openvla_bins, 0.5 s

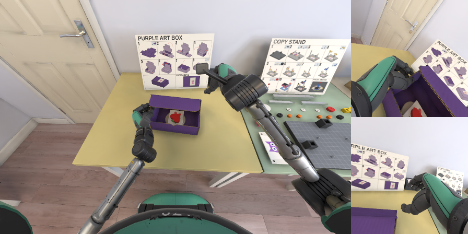R 133 -130 463, -22 10 97, 41 -89 19, 55, tips 15 12 124, 21 82 125, 4 82 125, -13 83 122, -27 84 109. L -109 -43 541, 41 -53 74, 89 39 -22, 0, tips 16 -41 124, 24 -54 125, 3 -53 125, -12 -50 120, -27 -52 109. Base. Head 0 45. Camera 1284, 0 -61 -79

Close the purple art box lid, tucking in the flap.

56 142 118 101 150 71 147 128 128 128 128 128 128 128 128 128 128 128 128 128 128 128 128 128 128 128 128 128 0 128 128 128 128 129 127 128 128 128 128 129 128 128 128 128 128 128 128 128 128
